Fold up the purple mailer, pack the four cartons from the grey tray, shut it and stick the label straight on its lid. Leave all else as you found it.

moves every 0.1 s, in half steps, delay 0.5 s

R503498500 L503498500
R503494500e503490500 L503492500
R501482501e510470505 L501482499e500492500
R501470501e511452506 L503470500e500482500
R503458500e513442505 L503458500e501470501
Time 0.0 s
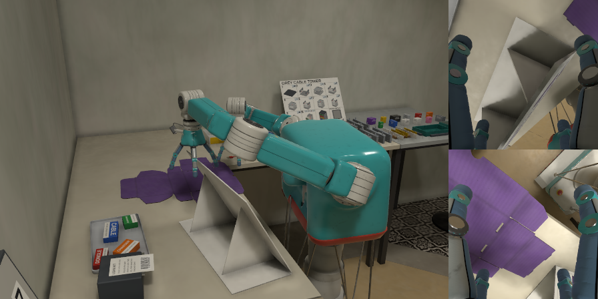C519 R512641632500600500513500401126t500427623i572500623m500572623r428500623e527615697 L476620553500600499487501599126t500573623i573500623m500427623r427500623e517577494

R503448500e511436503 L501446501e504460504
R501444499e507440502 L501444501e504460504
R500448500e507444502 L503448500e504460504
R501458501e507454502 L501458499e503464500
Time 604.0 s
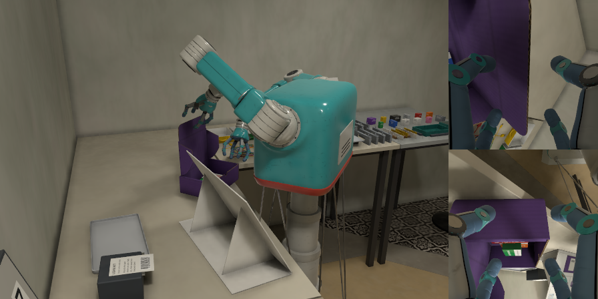C519 R510653665475585454533463413079t500453623i546500623m500546623r453500623e584581721 L469605645442575532420453464079t500546623i546500623m500454623r454500623e483532565

Le467568496
Le473570497
L499498498e477570497
R502512499 L496516500503500505500e486564504
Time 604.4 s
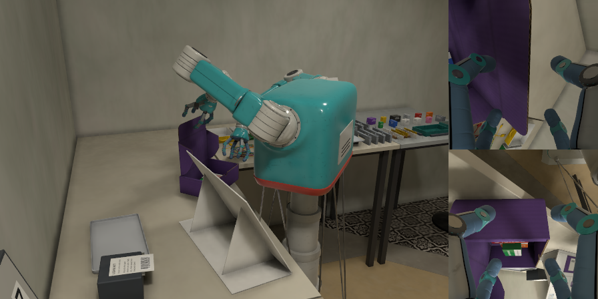C519 R510653665475585454533463413079t500453623i546500623m500546623r453500623e584581721 L469605645442575532419453464079t500546623i546500623m500454623r454500623e477539564

R502530499 L494542501507498512500
R502534499 L497548502512500521500
R503526501 L498540501516500530500
R502510499 L502526499520500537500
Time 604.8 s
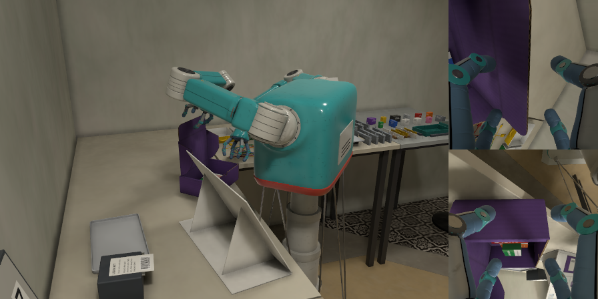C519 R510653665475585454533463413079t500453623i546500623m500546623r453500623e584581721 L469605645442575532419453464079t500546623i546500623m500454623r454500623e470554563

R503506501 L507518496524500544500
Rr502500501 L509512495526498547500
L510510494527498549500
Rr503500501 L510514494526500547500t500498500
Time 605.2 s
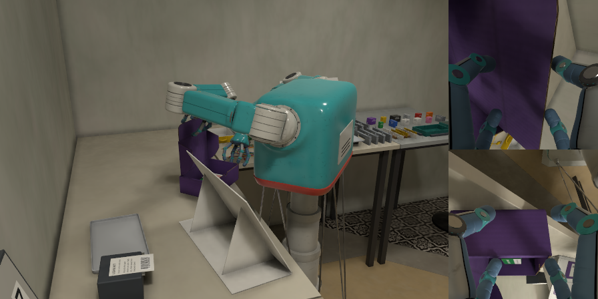C519 R510659664475585454533463413079t500453623i546500623m500546623r453500623e583584720 L467614645434565537425447460079t500546623i546500623m500454623r454500623e467565564

L509516492524500544500
Rr504500501 L511520491521498536500t500499500
L513524490517498529500t500495500i495500500m500506500r506500500
Rr505500501 L517528490512500521500t500491500i489500499m500512499r512500499
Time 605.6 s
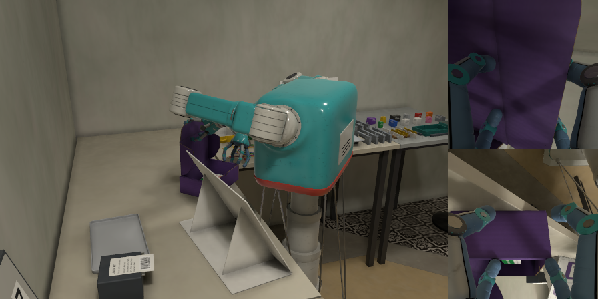C519 R510659664473584454534463413079t500453623i546500623m500546623r452500623e583585720 L469616645417532545446433449081t500548623i547500623m500454623r454500623e470570568

L517534490509502515500t500487499i484500498m500516498r516500498e499584487
L513538490506500510500t500491500i491500499m500509499r510500499e489610467
L509540488t500497500i499500500m500500501r501500500e500592472
Rr505500501 L509536492498498497500t500502500i506500501m500494501r495501501e503562477
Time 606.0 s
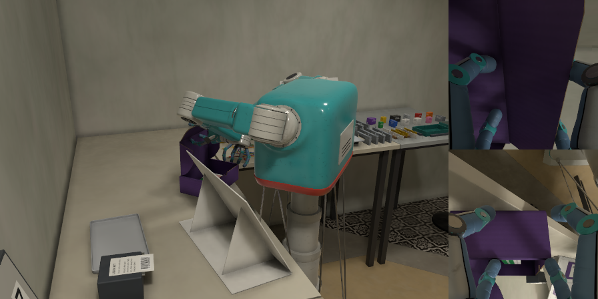C519 R510659664473584454534463413079t500453623i546500623m500546623r452500623e583585720 L473618643412495548470429436082t500550623i545500623m500455623r454500623e477578576

Rr505500500 L508534493494500490500t500503500i508500501m500493501r494501501e501542483
Rr506500500 L509532495489500481500t500503500m500494500r497501500
L509532495484500472500t500503500i505500500m500495500r499501500
L505526497487500478500i504500500m500496500
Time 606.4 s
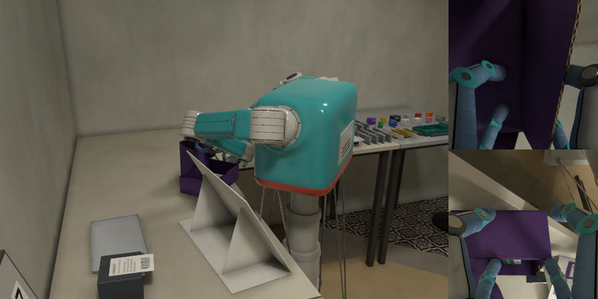C519 R510659664473584454534463413079t500453623i546500623m500546623r453500623e583585720 L477626640413486548475430433061t500541623i533500622m500467622r464500622e477596572

L502516496491500489500
Rr507500500 L505488492487498478500m500498500r501500500
L510456489473498455500i502500500m500498500e473464486
L513432490469500444500e468446486
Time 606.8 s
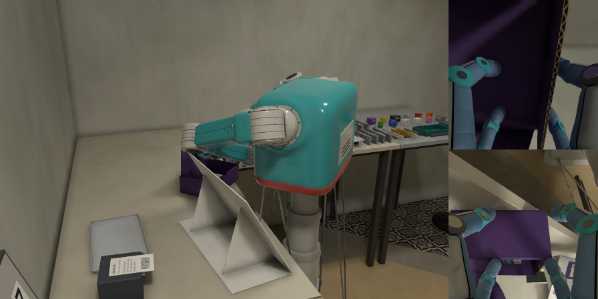C519 R510659665473584454534463413079t500453623i546500623m500546623r453500623e583585720 L479631639412496548468430436072t500546623i540500623m500460623r457500623e477601570

L514420496468502442500t500500501e476448491
Rr507500501 L512418505468502442500t500499500i502500500m500497500r499500500e482440497
L505418509468500442500e485414502
L493424511468500442500e489400502
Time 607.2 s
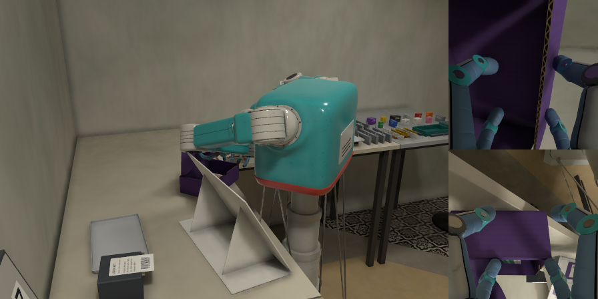C519 R510659665473584453534463413079t500453623i546500623m500546623r452500623e583585720 L480631639413516547456431443077t500547623i543500623m500457623r455500623e476601568

Re495504499 L477432516468502442500e492402495
Re495504499 L450462530475502450500e498438497
L423498543482500462500
L435514536489500478500
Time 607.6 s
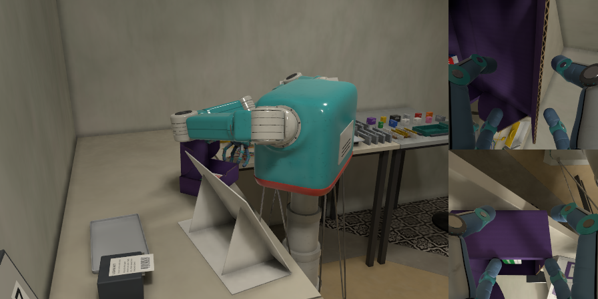C519 R510659665473584453534463413079t500453623i546500623m500546623r453500623e583585720 L483615638431562538428444459078t500547623i545500623m500455623r455500623e470589566

L471508515
L497502502500500500500
L501500497500500500500
hold
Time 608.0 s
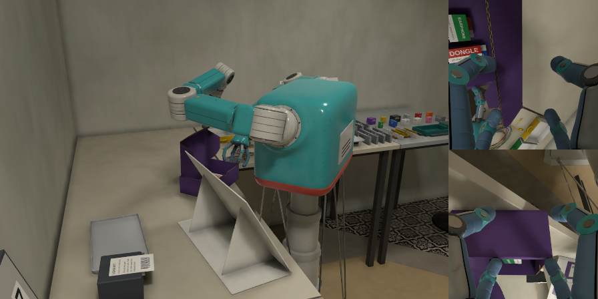C519 R510659664473584454534463413079t500453623i546500623m500546623r454500623e583585720 L473606645464591520410471469079t500546623i546500623m500454623r454500623e469570567

hold
hold
Le500492500
L501498502e501466497
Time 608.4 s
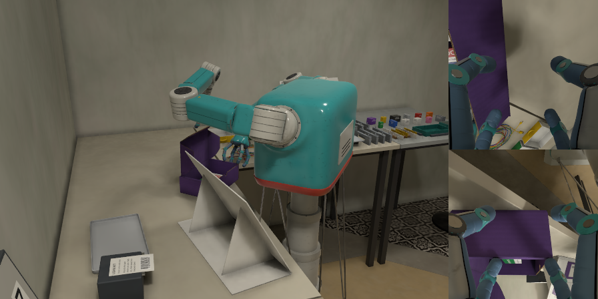C519 R510659665473584454534463413079t500453623i546500623m500546623r454500623e583585720 L469607646467593518408474469079t500546623i546500623m500454623r454500623e470571568

Le502448496
Le505440492
L502496499e509434492
Le514438496
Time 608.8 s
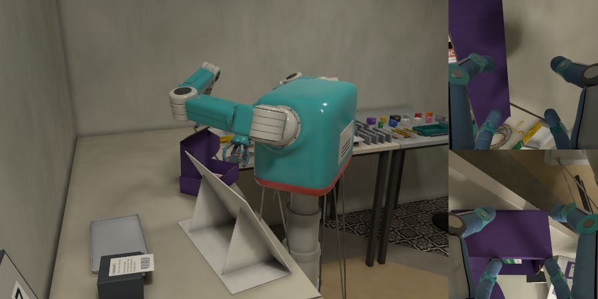C519 R510659665473584454534463413079t500453623i546500623m500546623r454500623e583585720 L469607646467593518409474469079t500546623i546500623m500454623r454500623e470570568

L503498501e519442500
Le524442502
Le527446503
Le521462504
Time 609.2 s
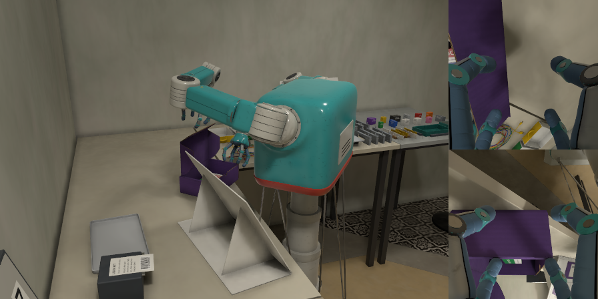C519 R510659665473584453534463413079t500453623i546500623m500546623r454500623e583585720 L469607647467593518409473469079t500546623i546500623m500454623r454500623e471557566

hold
hold
hold
hold
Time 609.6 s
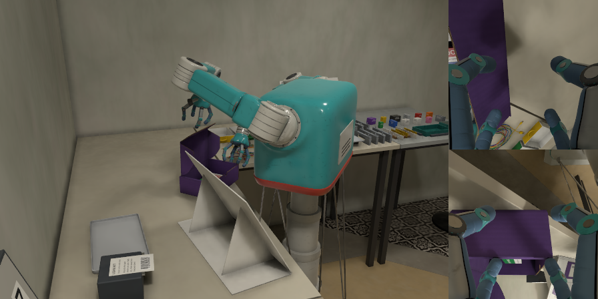C519 R510659665473584453534463413079t500453623i546500623m500546623r454500623e583585720 L469607647467593518409474469079t500546623i546500623m500454623r454500623e476544566

L515518494496500493500
L525536487492502486500
L523540488489502481500
Rr506500500 L515538491487500478500
L510538494488500477500
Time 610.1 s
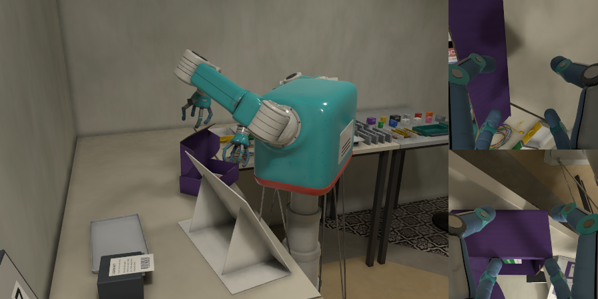C519 R510659664473584454534463413079t500453623i546500623m500546623r454500623e583584720 L469607646467593518409474469079t500546623i546500623m500454623r454500623e477542567

L505538497488500477500i501500501m500500501
L500540500490500483500
L498536501494500490500i502500501
L500524500497500495500e501516506
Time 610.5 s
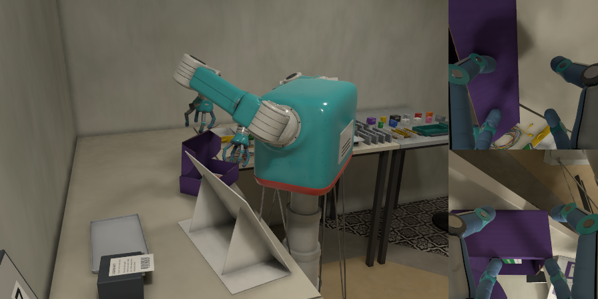C519 R510659665473584454534463413079t500453623i546500623m500546623r454500623e583584720 L474615644478597512406482471079t500546623i545500623m500454623r454500623e475549568

L503512498
Rr507500500 L512506493
L520506486m500500499
L525510483505500504500
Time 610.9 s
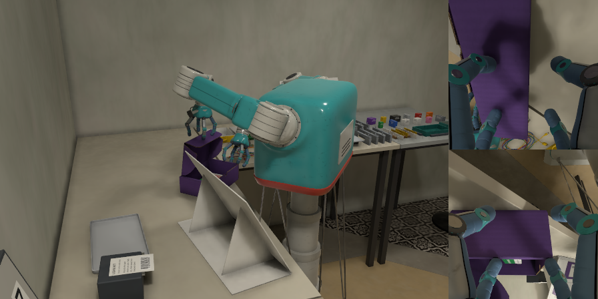C519 R510659665473584454534463413079t500453623i546500623m500546623r453500623e583584720 L475623643493600504404494472079t500546623i546500623m500453623r454500623e474557571

L529516483506500510500
L537526480508500514500i499500500e500480493
L544536476509500515500
L546544475511500519500
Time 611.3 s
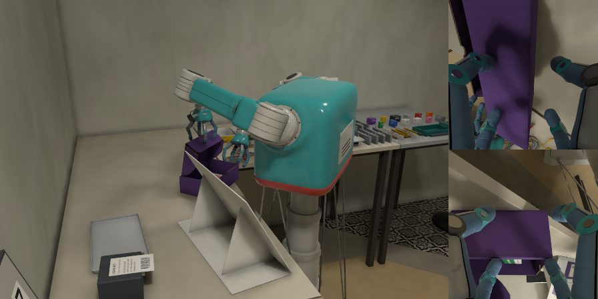C519 R510659665473584454534463413079t500453623i546500623m500546623r453500623e583585720 L477625643495600502404496472079t500546623i547500623m500454624r454500623e475557571

L542548477512500523500
L535552481513500525500t500500501i498500501
L528552484513500522500t500499501r501500501
Rr507500501 L517546490511500519500i496500500m500501501
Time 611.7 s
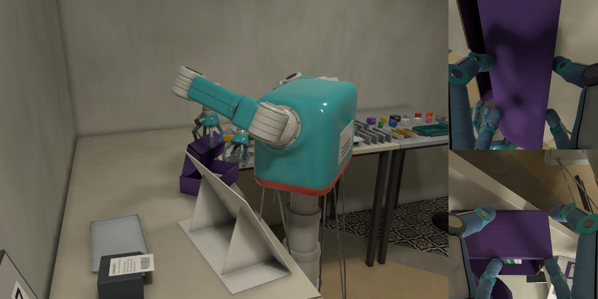C519 R510659664473584454534463413079t500453623i546500623m500546623r454500623e583585720 L483629639489599506404491472079t500546623i548500623m500454623r454500623e474554568

L507540496508500514500
L502534499506500510500i495500499r502500500
L502528499505500509500i495500499
L502518499i494500500
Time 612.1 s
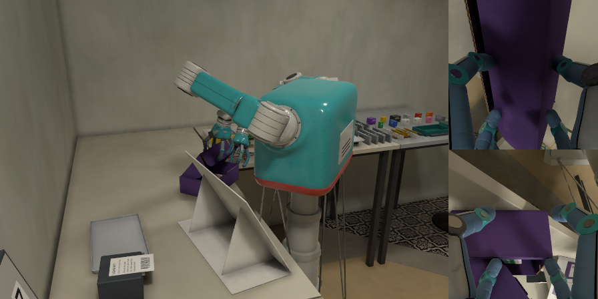C519 R510659664473584454534463413079t500453623i546500623m500546623r454500623e583585720 L492639634473595515407478471081t500547623i549500623m500453623r453500623e477552571

L500510500t500498500
L500508500497500495500
Rr507500500 L502510499493500488500r503500500e492506495
L502510499488500477500e483510487
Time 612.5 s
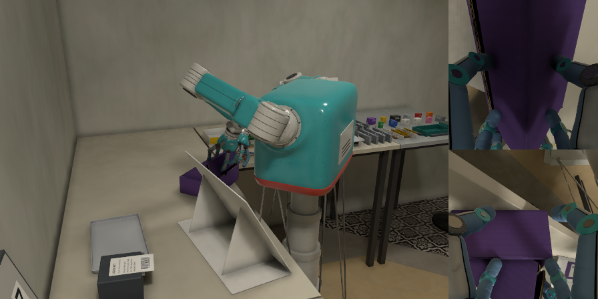C519 R510659665473584454533463413079t500453623i546500623m500546623r453500623e583585720 L495649633462590522410469469081t500547623i548500623m500452623r453500623e481556577

L502510499484500470500i497500499
L505512497485500474500i501500500
L510518494489502481500i503500500
L516524493493502488500t500500499
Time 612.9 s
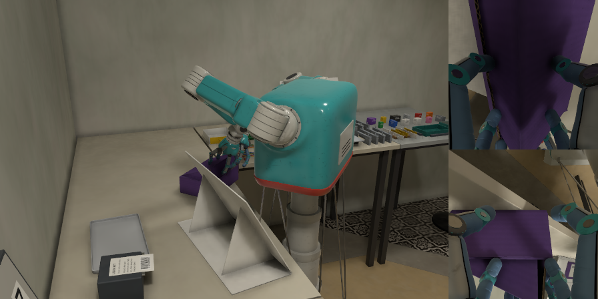C519 R510659665473584454534463413079t500453623i546500623m500546623r453500623e583585720 L496651632462590521410469469080t500546623i546500623m500453624r453500623e481557577

L518528491496500493500t500501500
L512518493t500501500
Li501500500
hold
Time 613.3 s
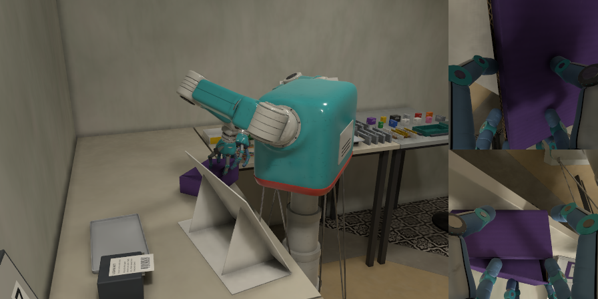C519 R509659664473584454534463413079t500453623i546500623m500546623r454500623e583585720 L497654631480597511406484471078t500545623i543500623m500454624r453500623e476562574

hold
R504478500 L503484498
R502448499503500493500 L497460495
R497432499518500487500r499500500 L475434485499500498500r501500500e481454467
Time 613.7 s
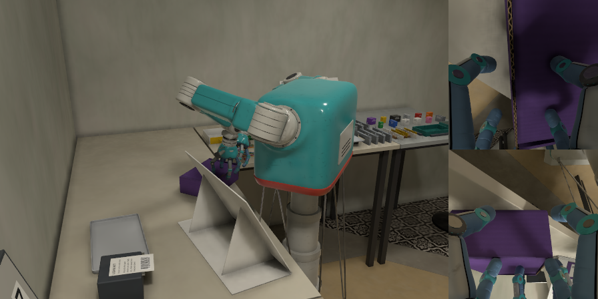C519 R510659665473584454534463413079t500453623i546500623m500546623r454500623e583585720 L500658630484598509405487472079t500546623i546500623m500454624r453500623e476564575

R497436499534498480500r496500500 L450422471497500495500r499500500e467448445
R496438500542500477500r495500500 L427434460495500491500e455464429
R495440503542500477500 L410454451494500490500e452480419
R493438504542500477500r498500500 L404464448494500490500e455490417
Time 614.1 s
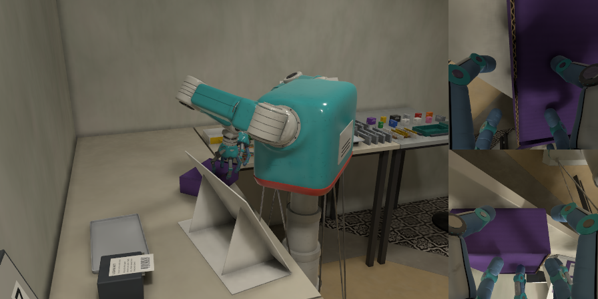C519 R510654665475585454533463413079t500453623i546500623m500546623r459500623e584582721 L500654630485598508405488472079t500546623i546500623m500454624r455500623e476562574

R497444502540500476500 L404468448494500490500e462498420
R498464501526500485500 L404468448495500487500e468504426
L412470450494500490500e477502437
R503496501 L448480471496500493500
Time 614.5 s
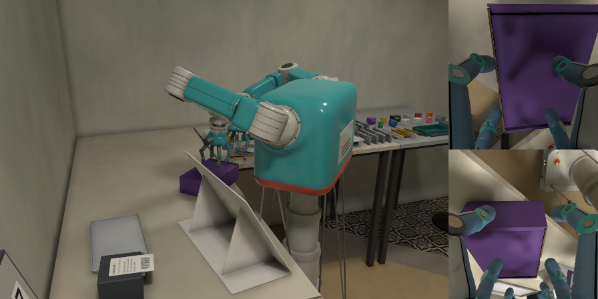C519 R509641666489598481529485405079t500453623i546500623m500546623r455500623e572569718 L485641621490599505404492472079t500546623i546500623m500454624r454500623e467553559

L485490490
hold
hold
L511448510498512513500
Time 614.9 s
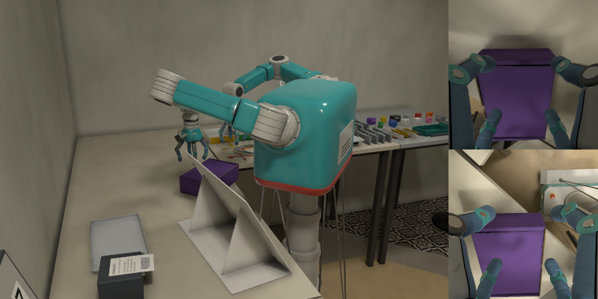C519 R509633666500600500527500404079t500453623i546500623m500546623r454500623e563563713 L464635610499600501404500472079t500546623i546500623m500454624r454500623e460553542

L516398519496524525500
R504498500 L506380518497528534500e536420514
L489386509496530537500e537422504
L461398493497528541500e530434484
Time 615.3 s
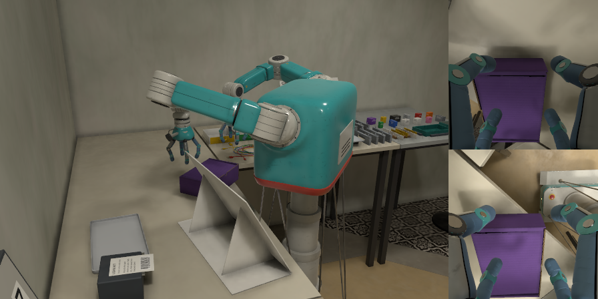C519 R509633667500600500527500404079t500453623i546500623m500546623r454500623e563563713 L462634608501600500404501472079t500546623i546500623m500454624r454500623e459554541

L440412477499526545500e521446464
L424430459502522546500
L424448450501516541500
L452472466501510525500
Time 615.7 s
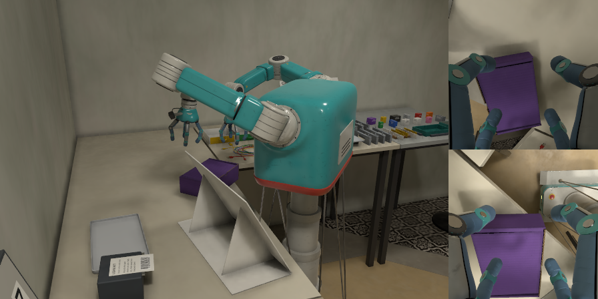C519 R509633667500600500527500404079t500453623i546500623m500546623r454500623e563563713 L461610612477597500403477492079t500546623i546500623m500454624r454500623e466538543

hold
L500496500
hold
B499500501
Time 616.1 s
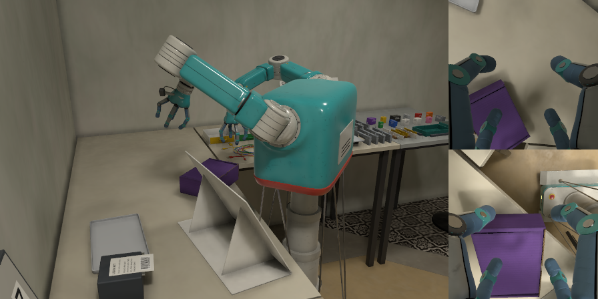C519 R509633667500600500528500404079t500453623i546500623m500546623r454500623e563563713 L445595604447585506416447508079t500546623i546500623m500454624r454500623e469529532

L502498499 B491500507
B476500518
B462499528
R509492492 B454500535
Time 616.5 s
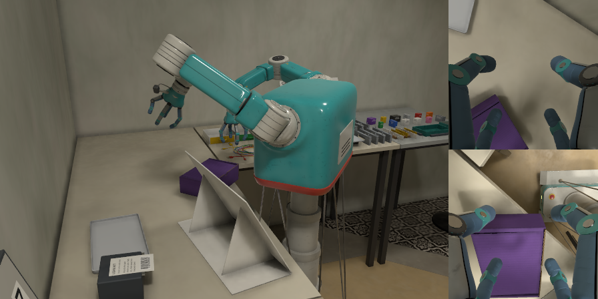C519 R509633667500600500528500404079t500453623i546500623m500546623r454500623e563563713 L443594603445583507418444509079t500546623i546500623m500454624r454500623e469529530

L506494494 B451501538
B456501540
B467502536
B482503525
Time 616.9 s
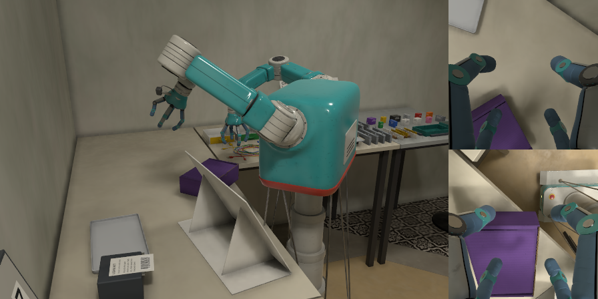C519 R512634662501600500531500405079t500453623i546500623m500546623r454500623e564563711 L448594597445583505417445507079t500546623i546500623m500454624r454500623e475529525

hold
R497500503 L495502504
hold
hold
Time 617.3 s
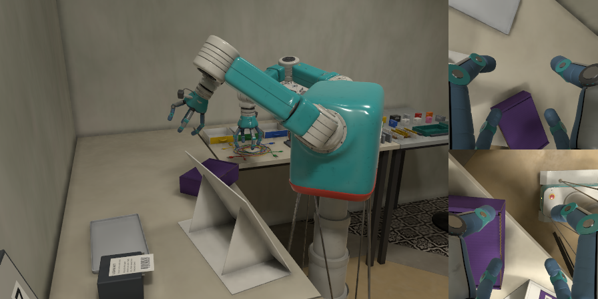C519 R525633647500600500539500408079t500453623i546500623m500546623r454500623e573563700 L467593576444583501417444499079t500546623i546500623m500454624r454500623e501529507

hold
hold
hold
hold
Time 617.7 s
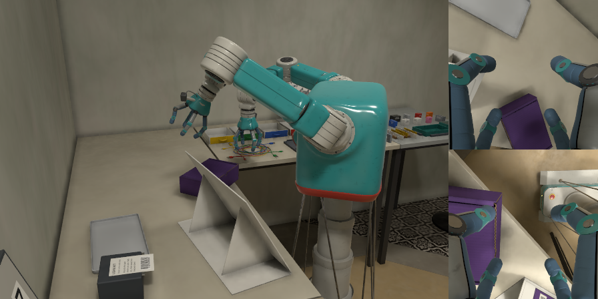C519 R524633645500600500541500409079t500453623i546500623m500546623r454500623e570563699 L468594573444583499417444497079t500546623i546500623m500454624r454500623e504529504

hold
B500500500
Lt500502500i505500500m500498500r495500500
Lt500510502i519500500m500490501r481500500
